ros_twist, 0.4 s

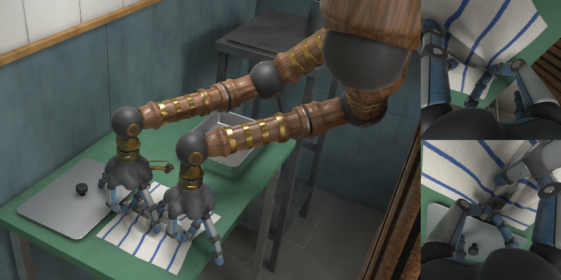R 625 115 15, 1 0 -100, 24 97 0, 6, tips 0 -12 173, 116 0 176, 0 13 171, -128 0 171. L 429 121 14, 0 0 -100, -24 -97 0, 2, tips 0 13 173, 129 0 171, 0 -9 171, -115 0 177. Base. Camera -17 930 926, 37 -75 -54, -87 -49 7

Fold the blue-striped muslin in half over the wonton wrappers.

right_twist: {linear: {x: 0.001, y: 0.001, z: 0.047}, angular: {x: 0.00, y: 0.00, z: 0.00}}
right_gripper: {position: 0.000}
right_thumb: {thumb_x: 0.000, thumb_y: 0.006, thumb_z: 0.001}
right_index: {index_x: 0.000, index_y: 0.000, index_z: 0.000}
right_middle: {middle_x: 0.000, middle_y: -0.007, middle_z: -0.001}
right_ring: {ring_x: 0.000, ring_y: 0.000, ring_z: 0.000}
left_twist: {linear: {x: 0.000, y: 0.000, z: 0.048}, angular: {x: 0.00, y: 0.00, z: 0.00}}
left_gripper: {position: 0.000}
left_thumb: {thumb_x: 0.000, thumb_y: -0.005, thumb_z: -0.001}
left_index: {index_x: 0.000, index_y: 0.000, index_z: 0.000}
left_middle: {middle_x: 0.000, middle_y: 0.006, middle_z: -0.001}
left_ring: {ring_x: 0.000, ring_y: 0.000, ring_z: 0.000}
cmd_vel: {linear: {x: 0.000, y: 0.000}, angular: {z: 0.000}}
